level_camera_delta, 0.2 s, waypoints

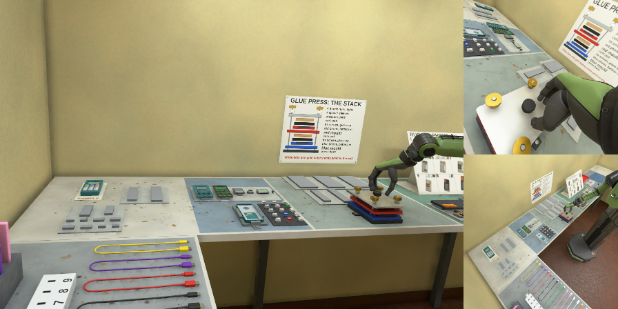R 583 387 1231, -11 99 -8, -64 -1 77, 40, tips 15 19 124, 21 75 125, 4 74 125, -10 74 122. Base. Camera 478, 2 23 97, 100 -7 0

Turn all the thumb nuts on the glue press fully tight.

R505501505500501499499t500500500i500500500m500500500r496503500 B500500500
